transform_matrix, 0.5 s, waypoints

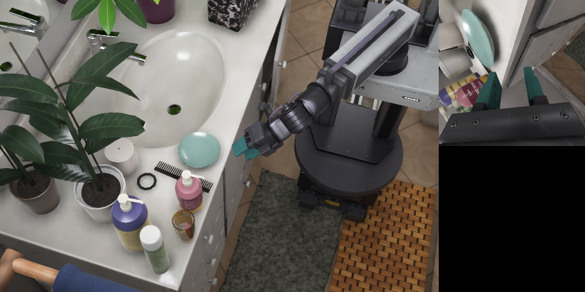R 501 -306 28, 35 -66 -67, -39 55 -74, 39. Base. Camera 1242 -103 1257, -51 -19 -84, -31 95 -2
matrix: -0.854 -0.389 0.347 0.501 -0.517 0.551 -0.655 -0.306 0.064 -0.739 -0.671 0.028; gripper: 0.039
base: 0.000 0.000 0.000

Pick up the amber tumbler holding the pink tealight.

matrix: -0.497 -0.823 0.274 0.610 -0.617 0.114 -0.778 -0.308 0.610 -0.556 -0.565 0.048; gripper: 0.066
